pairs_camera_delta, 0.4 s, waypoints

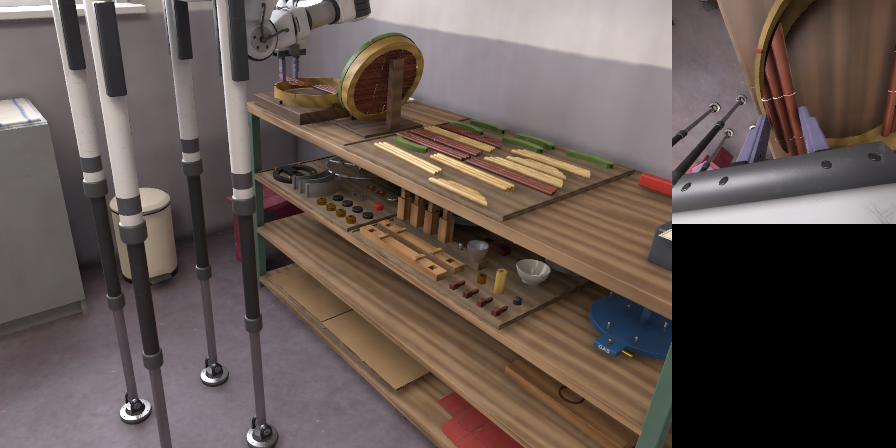R -163 -515 1987, -2 90 43, 81 -23 53, 38. Base. Camera 1365, 2 -90 -44

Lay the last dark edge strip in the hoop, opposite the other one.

position x=+1 y=+12 z=+12 rotation rx=+0.6 ry=+0.6 rz=+0.1 grip=-9 | base forward=+0 left=+0 turn_left=+0.0
